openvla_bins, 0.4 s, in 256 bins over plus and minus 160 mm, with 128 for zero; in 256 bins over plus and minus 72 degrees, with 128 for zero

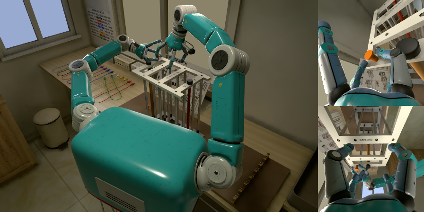R 49 -215 1002, -23 57 78, -97 -18 -16, 100, tips 0 -57 123, 57 0 123, 0 57 123, -56 0 123. L -4 -260 1200, 90 40 -15, -38 59 -72, 32, tips 0 24 122, 95 0 110, 0 -21 124, -88 0 115. Base. Camera 946, -3 -80 -61

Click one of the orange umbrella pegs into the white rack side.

128 128 128 128 128 128 202 128 128 128 128 128 128 128 128 128 128 128 128 105 118 132 128 128 128 66 128 126 129 130 128 127 128 128 127 127 128 127 128 128 128
